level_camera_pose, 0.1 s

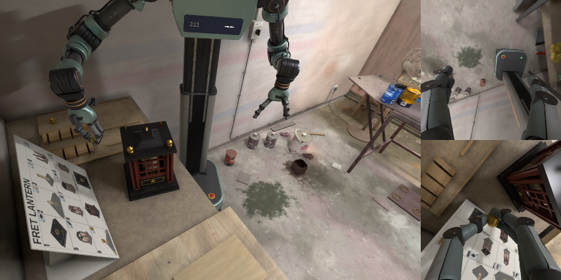R -357 614 633, 11 99 0, 97 -10 -21, 4, tips 0 -11 145, 12 7 146, -12 12 146. L 348 614 882, 0 100 0, -99 0 -15, 126, tips 0 75 145, 12 -74 147, -12 -74 147. Base. Camera 1669, 7 67 74, 99 -11 0
R411653408511599500597490479004t500500500i500500500m500500500 L587653471500600500401500485126t500500500i500500500m500500500 B500500500

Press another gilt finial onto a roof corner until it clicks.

R421645413509600500596492475000t500510496i500496499m500489495
